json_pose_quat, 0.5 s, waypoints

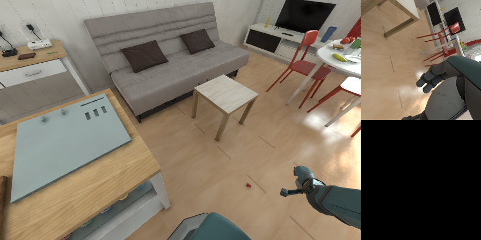R 489 1 657, 23 -29 -93, 91 39 10, 56, tips 15 11 124, 21 83 126, 4 82 126. Base. Head 46 49. Camera -5 229 1278, 46 47 -75, 72 -70 0
{"arm": {"position": [0.489, 0.001, 0.657], "rotation": [0.178, 0.549, 0.814, -0.056], "gripper": 0.056, "thumb": [0.015, 0.011, 0.124], "index": [0.021, 0.083, 0.126], "middle": [0.004, 0.082, 0.126]}, "base": [0.000, 0.000, 0.000], "head": [0.798, 0.852]}

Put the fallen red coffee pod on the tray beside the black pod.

{"arm": {"position": [0.490, 0.000, 0.537], "rotation": [0.178, 0.549, 0.815, -0.055], "gripper": 0.057, "middle": [0.004, 0.082, 0.125]}}
